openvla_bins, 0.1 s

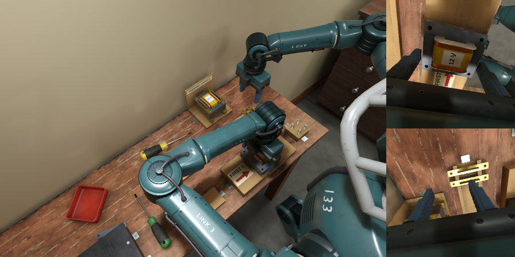R 204 -125 886, 9 54 84, 61 64 -47, 62. L 204 86 777, 9 55 83, 60 63 -48, 101. Base. Camera 787, -9 -54 -84

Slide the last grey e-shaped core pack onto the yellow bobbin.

128 128 128 128 128 128 144 128 128 128 128 128 128 255 128 128 128
